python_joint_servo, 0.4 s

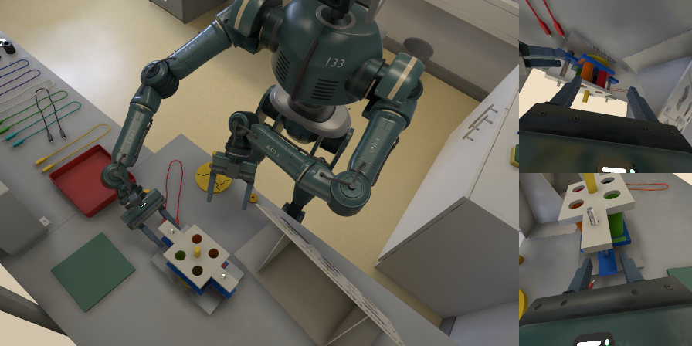R joints 60 26 -73 48 -48 61 -92, 592 -86 55, 7 87 -50, 100 -8 1, 50. L joints 78 7 -93 106 41 -109 117, 451 3 145, 61 25 -75, -40 92 -2, 83. Torso joints 406. Base. Camera 816 209 941, -51 -20 -83, -54 83 14
right.servo_j([1.052, 0.456, -1.269, 0.832, -0.838, 1.064, -1.611])
right.gripper.move(0.050)
left.servo_j([1.357, 0.130, -1.630, 1.847, 0.710, -1.900, 2.043])
left.gripper.move(0.083)
torso.move(0.406)
base.move(0.000, 0.000, 0.000)

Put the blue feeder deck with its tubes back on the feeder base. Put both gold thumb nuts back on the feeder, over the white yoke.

right.servo_j([1.158, 0.518, -1.328, 0.906, -0.957, 1.277, -1.841])
left.servo_j([1.397, 0.225, -1.584, 1.946, 1.020, -1.800, 2.130])
left.gripper.move(0.050)
